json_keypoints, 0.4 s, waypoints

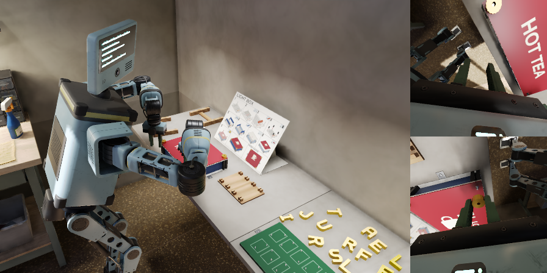R 383 -223 991, 0 26 -97, -100 0 0, 25. L 311 -9 988, 0 -1 -100, 71 -71 0, 34. Base. Camera -192 -1281 1842, 46 73 -51, 85 -53 1
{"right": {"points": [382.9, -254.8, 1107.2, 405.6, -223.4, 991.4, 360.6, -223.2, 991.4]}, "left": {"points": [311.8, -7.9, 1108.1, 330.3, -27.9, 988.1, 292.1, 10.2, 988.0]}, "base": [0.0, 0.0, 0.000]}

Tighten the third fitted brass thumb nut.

{"right": {"points": [382.9, -254.7, 1100.9, 393.2, -223.3, 985.1, 373.0, -223.2, 985.1]}, "left": {"points": [311.9, -7.6, 1108.1, 330.4, -27.8, 988.2, 292.1, 10.3, 988.0]}, "base": [0.3, 0.0, 0.000]}
